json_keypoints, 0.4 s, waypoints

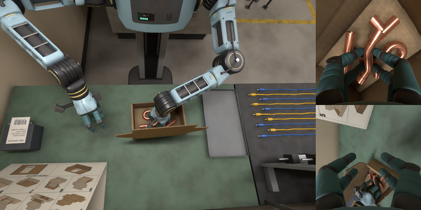R 536 -232 197, 50 21 -84, -78 -32 -55, 46, tips 19 -31 131, 19 32 131, -19 31 131, -19 -31 131. L 501 9 41, 7 -5 -100, -67 -74 -1, 14, tips 18 15 130, 19 -15 131, -19 -15 130, -19 15 131. Base. Camera 667 -48 795, -31 7 -95, 4 100 6
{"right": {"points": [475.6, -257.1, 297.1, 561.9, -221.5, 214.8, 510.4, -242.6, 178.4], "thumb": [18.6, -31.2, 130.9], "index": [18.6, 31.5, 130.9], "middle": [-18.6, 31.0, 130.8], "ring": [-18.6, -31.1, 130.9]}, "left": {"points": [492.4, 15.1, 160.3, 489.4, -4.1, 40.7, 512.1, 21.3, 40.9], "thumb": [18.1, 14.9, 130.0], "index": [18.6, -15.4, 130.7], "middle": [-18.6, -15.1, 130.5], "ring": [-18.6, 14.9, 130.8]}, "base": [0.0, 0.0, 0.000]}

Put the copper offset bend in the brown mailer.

{"right": {"points": [475.5, -257.0, 297.2, 562.1, -221.3, 214.9, 510.1, -242.6, 178.3], "thumb": [18.6, -31.4, 131.0], "index": [18.6, 32.0, 130.6], "middle": [-18.6, 31.4, 130.6], "ring": [-18.6, -31.4, 130.7]}, "left": {"points": [492.5, 15.2, 160.1, 489.9, -3.4, 40.5, 511.7, 20.9, 40.7], "thumb": [18.1, 15.9, 130.6], "index": [18.6, -15.9, 130.8], "middle": [-18.6, -15.6, 130.5], "ring": [-18.6, 16.4, 130.8]}}
